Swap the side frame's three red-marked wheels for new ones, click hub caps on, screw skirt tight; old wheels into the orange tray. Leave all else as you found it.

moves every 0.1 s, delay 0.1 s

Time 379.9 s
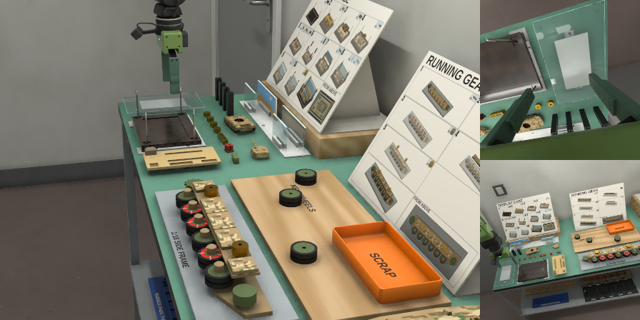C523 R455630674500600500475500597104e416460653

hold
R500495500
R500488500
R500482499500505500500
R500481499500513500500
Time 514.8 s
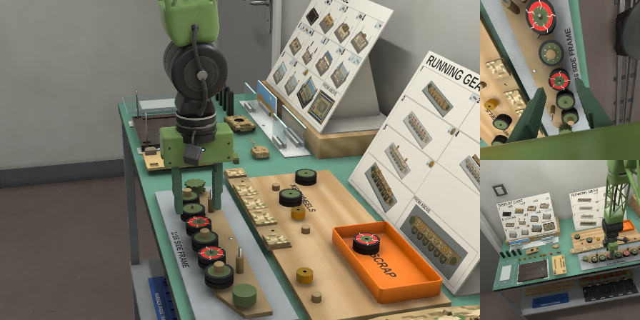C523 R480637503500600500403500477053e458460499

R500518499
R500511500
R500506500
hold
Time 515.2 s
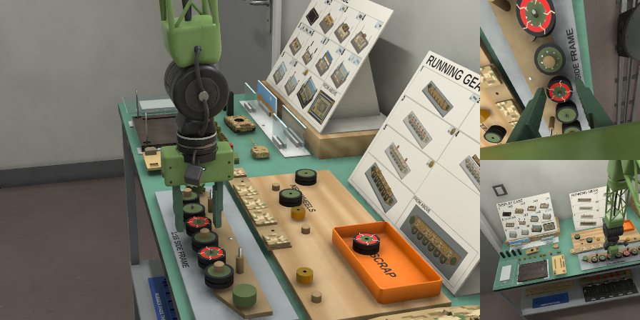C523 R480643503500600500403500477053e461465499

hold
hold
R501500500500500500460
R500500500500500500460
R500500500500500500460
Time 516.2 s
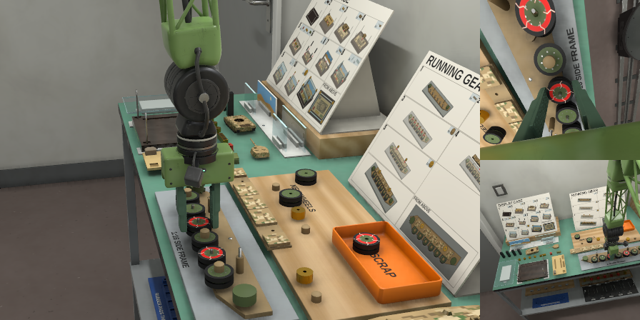C523 R480643503500600500403500477042e461465499

R500486500
R500485500
R502484499
R507482498
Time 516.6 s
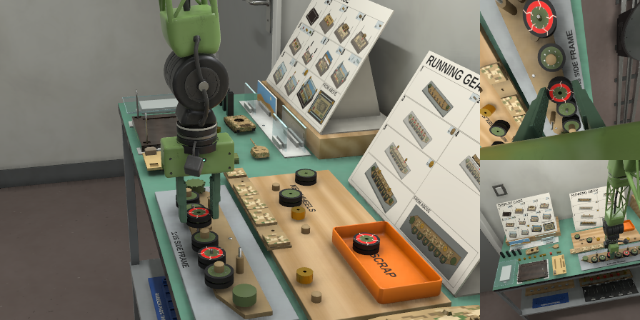C523 R480637503500600500403500477042e458459498

R518484494
R532491489
R543496486
R548498484
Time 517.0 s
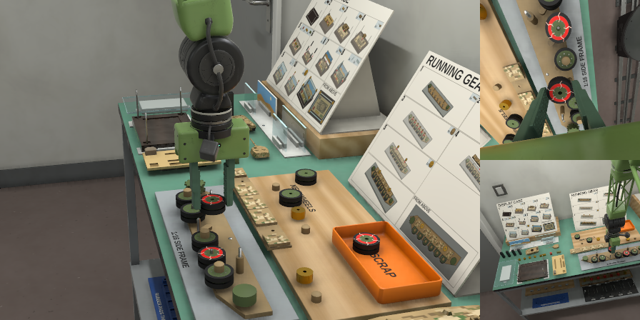C523 R488631500500600500403500477042e457457494

R549499483
R550501483
R551500483
R551500483
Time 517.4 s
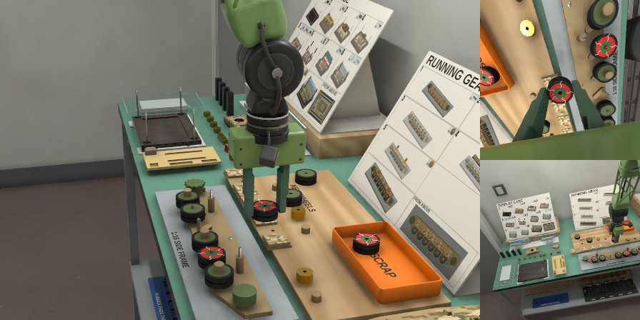C523 R513631492499600500403499477042e463465484

R550500483
R550500483
R550502483
R549505484
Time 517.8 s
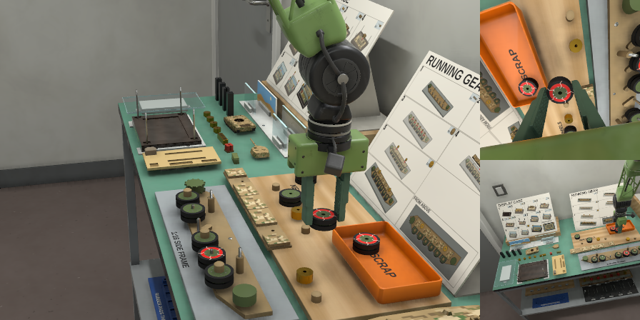C523 R535630484499600500403499477042e468476478

R541511486
R529519490
R517524495
R507526499
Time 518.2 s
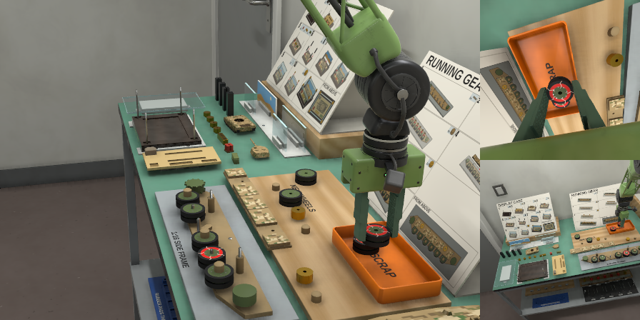C523 R551637479499600500403499477042e474490474

R501521500
R499513500
R499507500
hold
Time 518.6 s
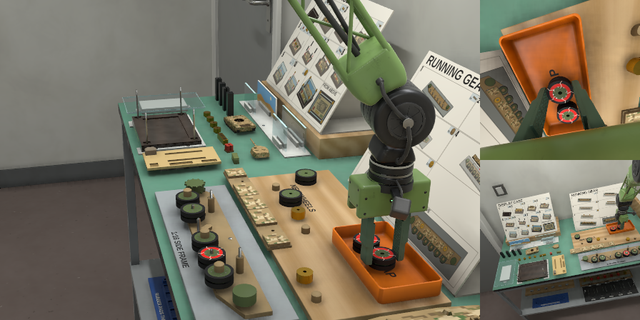C523 R552644479500600500403500477042e475495474

hold
R500500500501500500511
hold
R500500500500500500500
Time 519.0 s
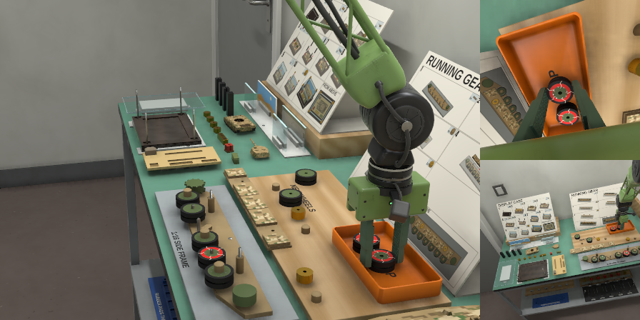C523 R552645479500600500403500477050e475495474

hold
R500499500
R500492500
R499484501
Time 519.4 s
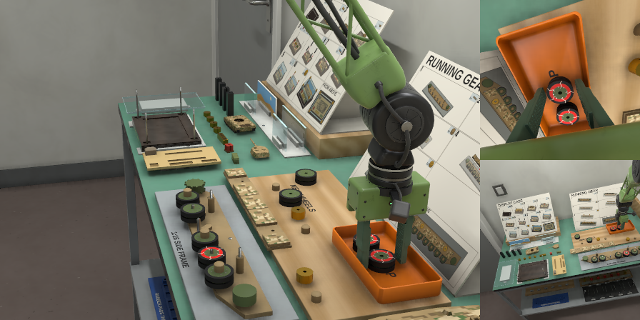C523 R552644479500600500403500477053e475494474

R496480506
R493483513
R487488526
R480494537
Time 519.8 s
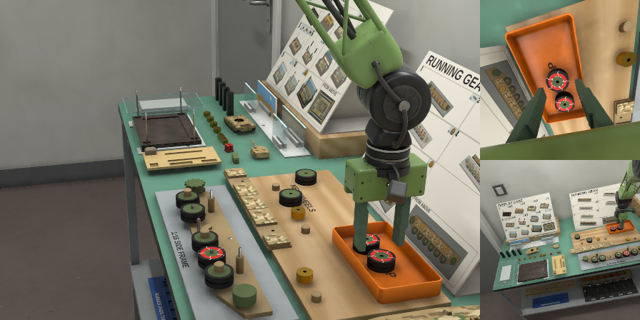C523 R549637483500600500403500477053e472486478

R476497544
R475499546
R475500546
R475500547
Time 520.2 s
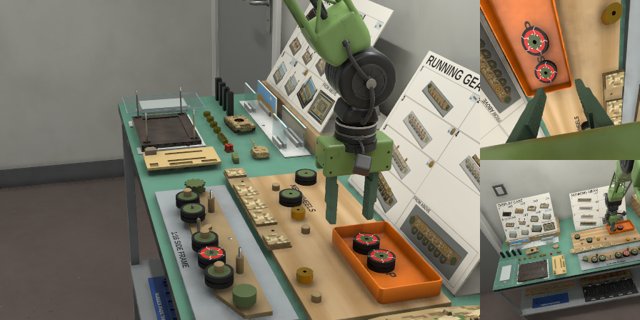C523 R539636502500600500403500477053e468480493

R475500547
R475500546
R475502545
R477504542
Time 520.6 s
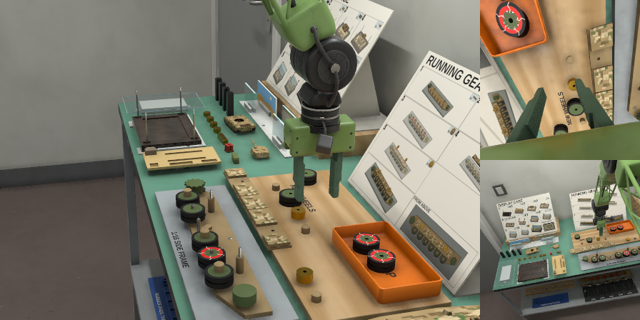C523 R528636523500600500403500477053e464477508

R483507532
R489510521
R494510510
R497508504
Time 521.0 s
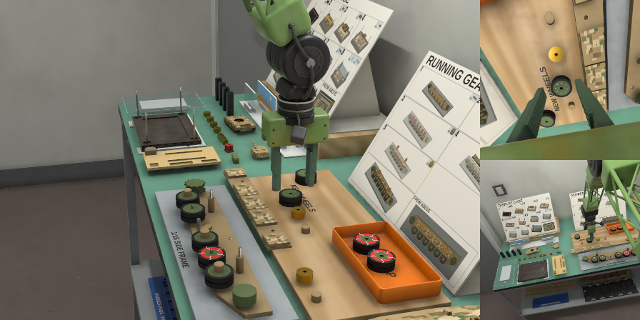C523 R521639536500600500403500477053e462479516

R499504501
hold
hold
hold
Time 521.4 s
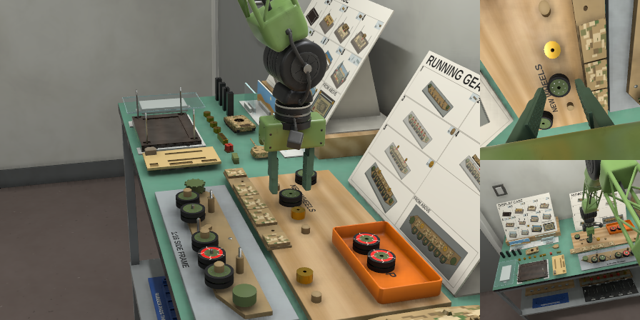C523 R521641536500600500403500477053e462480516

R501504501
R502507502
R501510502
R500510501
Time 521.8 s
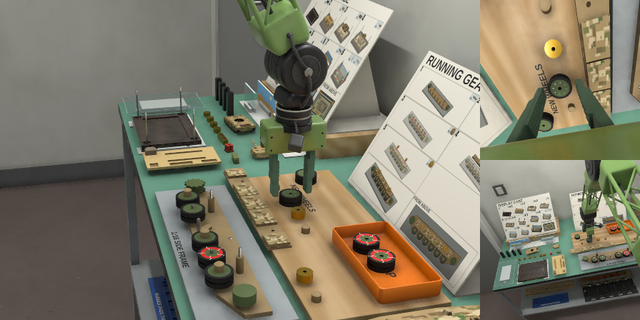C523 R521643537500600500403500477053e463482517

R500508500
R500505500
R500502500
hold
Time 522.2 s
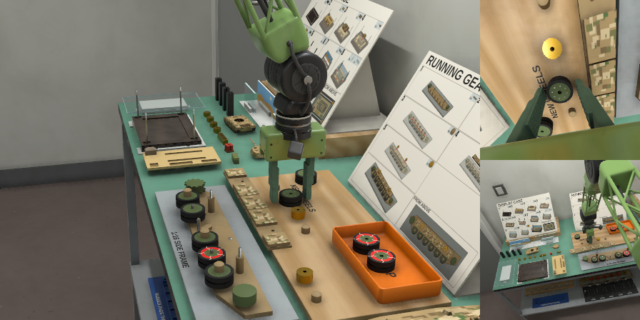C523 R521646537500600500403500477053e463484517

hold
R500500500500500500460
R500500500500500500460
R500500500500500500460
R500500500500500500460
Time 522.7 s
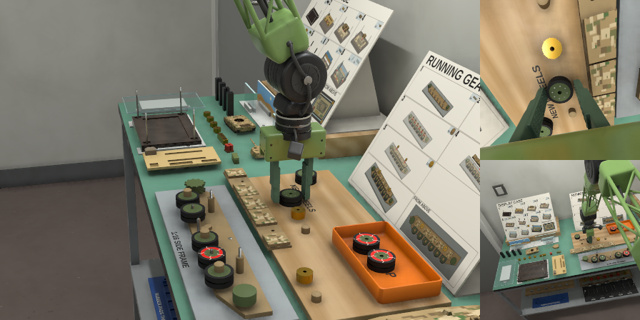C523 R521646537500600500403500477043e463484517

R500500500500500500490
R500500500500500500490
R500495500500500500490
R500487500
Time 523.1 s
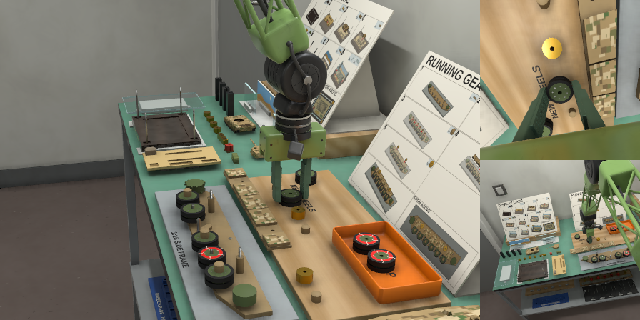C523 R521646537500600500403500477042e463484517

R498477498
R494470494
R485471487
R473480478
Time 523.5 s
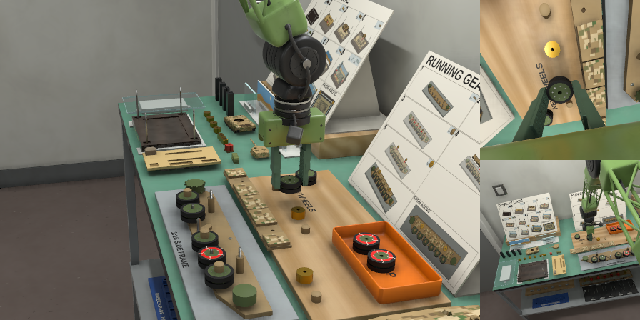C523 R519635535500600500403500477042e460472514

R464489471
R460495467
R459499466
R459500466
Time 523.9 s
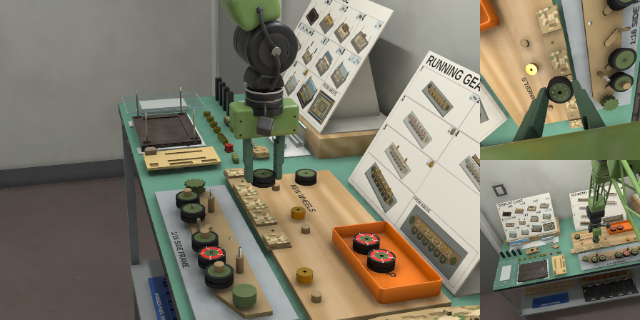C523 R503631522501600500403501477042e457461507

R459501466
R460501467
R466505472
R476509480
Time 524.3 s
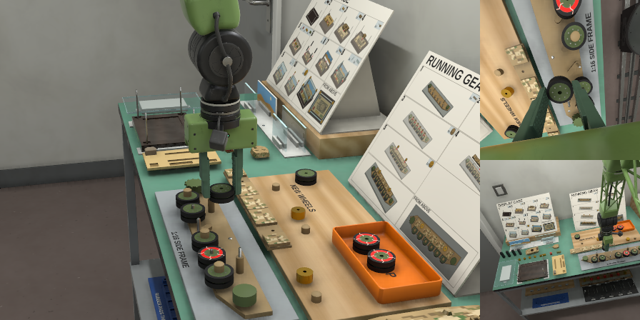C523 R485631507500600500403501477042e456456499

R486510488
R494509496
R498506500
hold
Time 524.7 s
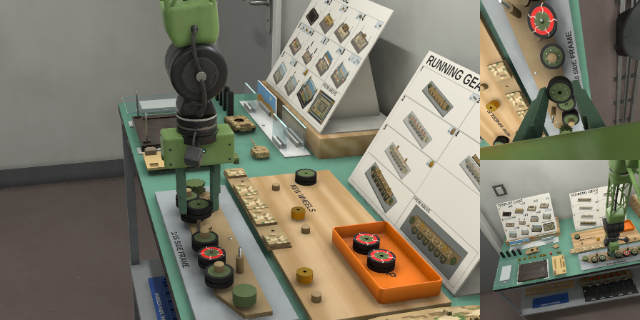C523 R480635503500600500403500477042e458459498

hold
hold
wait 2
R500502500
R500504500
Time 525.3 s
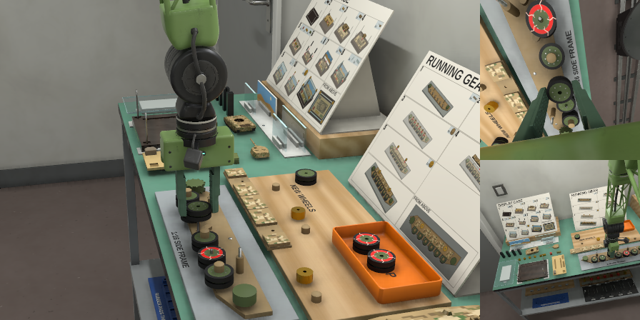C523 R480636503500600500403500477042e458459498

R500505500
R500505500
R500505500
R500505500
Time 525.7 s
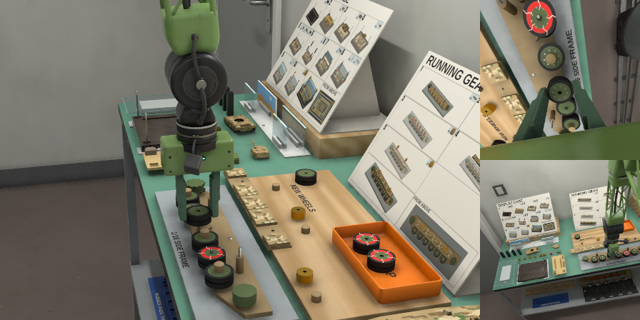C523 R480638503500600500403500477042e459461498

R500505500
R500506500
R500506500
R500505500
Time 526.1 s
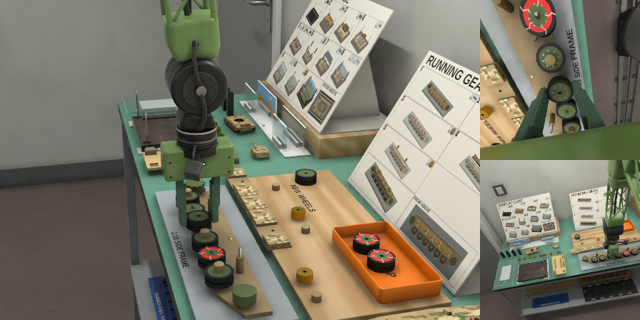C523 R480640503500600500403500477042e460463499

R500505500
R500506500
R501504500
hold
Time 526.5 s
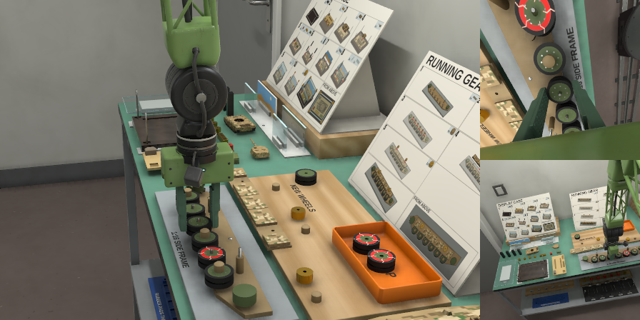C523 R480643503500600500403500477042e461465499

hold
R500501500500500500511
hold
hold
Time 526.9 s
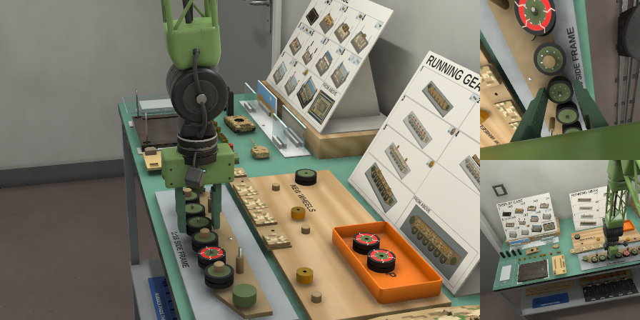C523 R480643503500600500403500477053e461466499

hold
R500498500
R500491500
R500484499
R501479496
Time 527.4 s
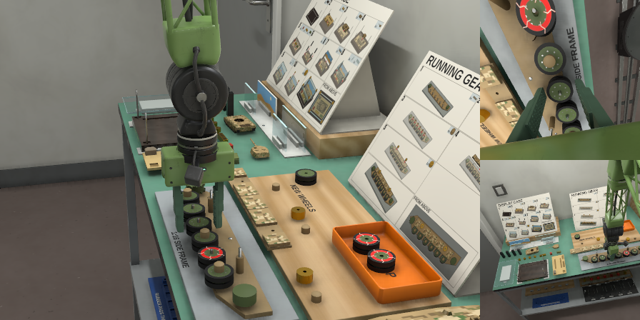C523 R480640503500600500403500477053e459462498

R502479491
R505484478
R508492465
R511499457
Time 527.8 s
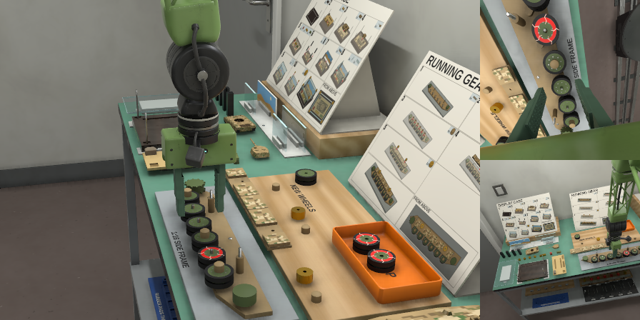C523 R482632496500600500403500477053e458456490

R511502456
R508508465
R505514477
R503519490
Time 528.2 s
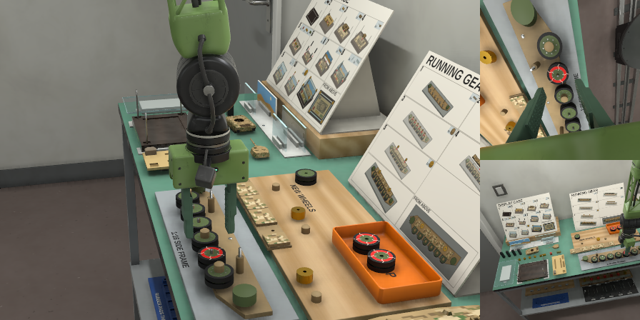C523 R486635479500600500403500477053e461459476

R501520497
R500516500
R500510500
hold
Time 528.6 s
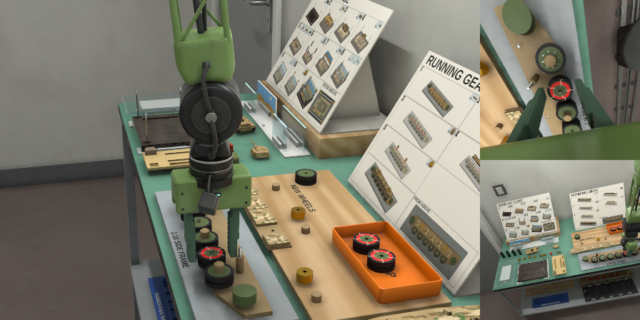C523 R486642478500600500403500477053e464466476

hold
hold
R500500500500500500460
R500500500500500500460
R500500500500500500460
